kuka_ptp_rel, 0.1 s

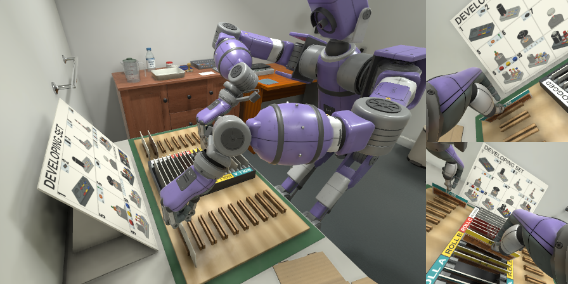R joints 136 23 -110 105 59 -70 100, 568 -4 975, 8 8 -99, 99 -12 7, 0, tips 15 42 124, 17 54 125, 6 44 63, -10 43 56. L joints 115 29 -86 54 68 -57 30, 737 208 945, 0 0 -100, -100 0 0, 3, tips 15 -34 124, 16 -59 126, 7 -44 74, -10 -40 66. Torso joints 394. Base. Camera 824 536 1348, -38 -76 -52, -90 44 0

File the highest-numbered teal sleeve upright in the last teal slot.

R: PTP_REL {A1 -0.64, A2 -0.04, A3 -0.25, A4 -0.04, A5 -0.77, A6 0.18, A7 0.38}
L: PTP_REL {A1 -0.31, A2 -0.06, A3 -0.01, A4 -0.08, A5 -0.18, A6 0.27, A7 0.09}
L: GRIP(2.2)
